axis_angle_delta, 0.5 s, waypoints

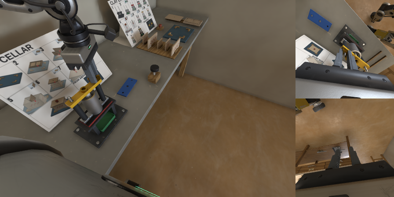R 299 -307 283, -5 -34 -94, 99 -15 0, 29. L 346 300 223, 0 -1 -100, -95 -32 0, 14. Base. Head 20 52. Camera 111 25 510, 58 21 -79, 34 -94 0

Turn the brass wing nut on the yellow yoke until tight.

right position: 0.0 0.0 0.0; rotation: -0.18 -0.98 -0.01 0.1
left position: 0.0 0.0 0.0; rotation: 0.00 0.02 -1.00 4.5; gripper: 0.0
base: 0.0 0.0 0.0
head: -0.1 0.0
